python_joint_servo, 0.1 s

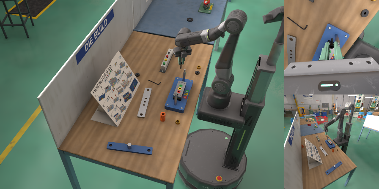R joints 8 8 110 -1 62 -129, 355 -108 193, 1 -1 -100, -86 -52 0, 12. Torso joints 475. Base. Camera 82 1444 1493, 24 -65 -72, -95 -32 -2
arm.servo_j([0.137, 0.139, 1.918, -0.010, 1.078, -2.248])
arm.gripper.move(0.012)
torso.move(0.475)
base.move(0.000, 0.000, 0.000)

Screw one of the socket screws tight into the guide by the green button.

arm.servo_j([0.020, 0.099, 2.009, 0.004, 1.028, -2.276])
arm.gripper.move(0.000)
